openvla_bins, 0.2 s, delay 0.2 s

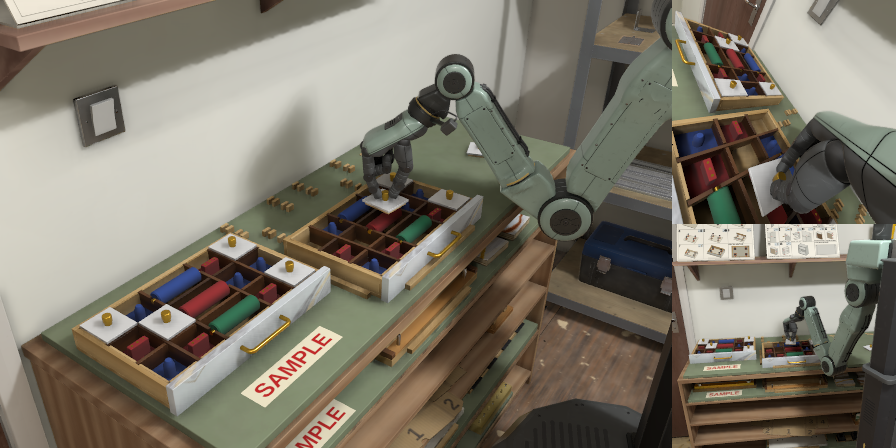R 97 -67 1357, 2 85 52, -100 -3 8, 3, tips 19 40 148, 21 69 150, 8 54 76, -13 51 67. Base. Camera 777, -1 -86 -51

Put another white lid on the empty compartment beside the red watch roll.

118 146 126 128 119 123 0 128 128 128 128 128 128 128 128 128 128 128 128 128 128 128
